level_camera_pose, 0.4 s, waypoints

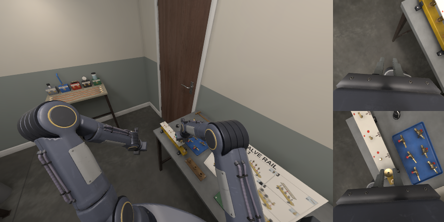R 110 678 506, -7 95 31, 97 0 23, 23. L -171 665 417, 0 93 36, 100 0 0, 24. Base. Head 15 39. Camera 798, 0 63 78, 100 0 0
R527670377493595531597500523023 L457666354500593536600500500024 B500500500 E500500

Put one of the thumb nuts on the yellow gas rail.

R528670376493595531597500522000
